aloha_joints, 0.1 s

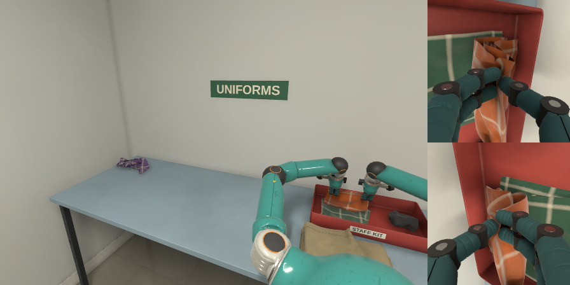R joints 133 45 -82 72 73 -74 -120, 740 -65 124, 59 0 -81, -81 1 -59, 0, tips 0 -9 145, 12 5 146, -12 6 146. L joints 134 47 -86 74 -104 71 60, 736 71 121, 59 -1 -81, 81 0 59, 0, tips 0 8 145, 12 -6 147, -12 -8 145. Torso joints 303. Base. Camera -457 116 735, 84 44 -32, 46 -89 -3
[2.344, 0.823, -1.497, 1.288, -1.815, 1.246, 1.045, 0.00, 0.000, 0.008, 0.145, 0.012, -0.006, 0.147, -0.012, -0.008, 0.145, 2.316, 0.791, -1.435, 1.252, 1.281, -1.286, -2.101, 0.00, 0.000, -0.009, 0.145, 0.012, 0.005, 0.146, -0.012, 0.006, 0.146, 0.303, 0.000, 0.000, 0.000]

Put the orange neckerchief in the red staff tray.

[2.335, 0.829, -1.496, 1.305, -1.802, 1.255, 1.051, 0.00, 0.000, -0.003, 0.140, 0.012, 0.004, 0.142, -0.012, -0.003, 0.143, 2.307, 0.794, -1.433, 1.268, 1.292, -1.298, -2.095, 0.00, 0.000, 0.003, 0.139, 0.012, -0.005, 0.142, -0.012, -0.003, 0.142, 0.303, 0.000, 0.000, 0.000]
